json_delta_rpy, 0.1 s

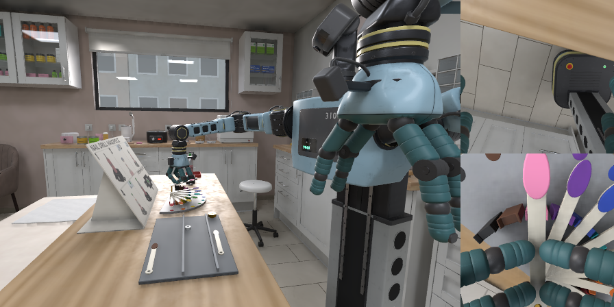R 407 -491 63, 0 0 -100, -41 91 0, 2, tips 19 -9 109, 19 9 109, -19 9 109, -19 -9 109. L 392 349 256, 0 0 -100, 0 -100 0, 112, tips 19 66 131, 19 -66 131, -19 -66 131, -19 66 131. Base. Camera 640 509 336, -42 -90 -13, -91 42 1

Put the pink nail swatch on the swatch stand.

{"right": {"position": {"x": -0.5, "y": -0.5, "z": -3.7}, "grip": 0.00}}
